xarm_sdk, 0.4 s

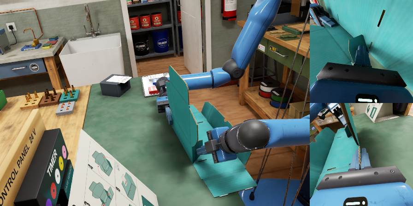R 585 -128 939, 23 94 -26, 97 -24 0, 6. L 577 98 943, 27 -72 -64, 13 69 -72, 0. Base. Camera 893 715 1493, -25 -85 -46, -94 33 -11
right.set_servo_cartesian([585.1, -127.8, 939.3, 179.1, -74.7, 76.9])
right.set_gripper_position(57)
left.set_servo_cartesian([577.3, 98.2, 943.3, -131.7, 16.6, -173.3])
left.set_gripper_position(0)
base.move(0.0, 0.0, 0.0)

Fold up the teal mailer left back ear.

right.set_servo_cartesian([585.1, -127.8, 937.0, 178.4, -74.2, 85.9])
right.set_gripper_position(12)
left.set_servo_cartesian([591.2, 66.2, 942.7, -131.6, 16.5, -173.5])
base.move(0.0, 0.1, 0.0)
